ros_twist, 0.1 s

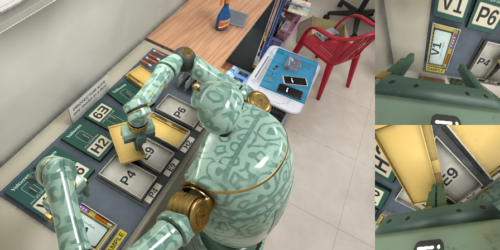R 434 73 897, 0 0 -100, -59 -81 0, 1. L 432 402 978, -1 1 -100, 0 -100 -1, 110. Base. Camera 31 617 1898, 24 -58 -78, -86 -50 11

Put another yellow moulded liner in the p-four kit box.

right_twist: {linear: {x: -0.061, y: 0.078, z: -0.007}, angular: {x: 0.07, y: -0.02, z: 0.70}}
right_gripper: {position: 0.000}
left_twist: {linear: {x: 0.000, y: 0.000, z: 0.000}, angular: {x: 0.00, y: 0.00, z: 0.00}}
left_gripper: {position: 0.110}
cmd_vel: {linear: {x: 0.000, y: 0.000}, angular: {z: 0.00}}
